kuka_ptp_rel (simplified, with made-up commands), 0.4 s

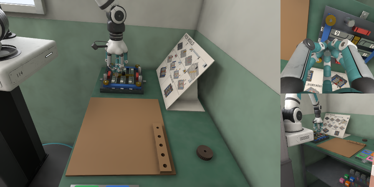R joints -31 20 121 -1 39 -28, 443 228 128, 0 -1 -100, 50 86 0, 13, tips 0 -14 145, 14 -5 145, 9 12 146, -9 12 146, -14 -5 146. Torso joints 707. Base. Camera 601 -517 502, -3 83 -56, 99 9 8

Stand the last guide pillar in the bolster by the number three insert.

PTP_REL {A1 -12.68, A2 2.20, A3 -2.75, A4 0.03, A5 0.54, A6 12.66}
GRIP(9.4)
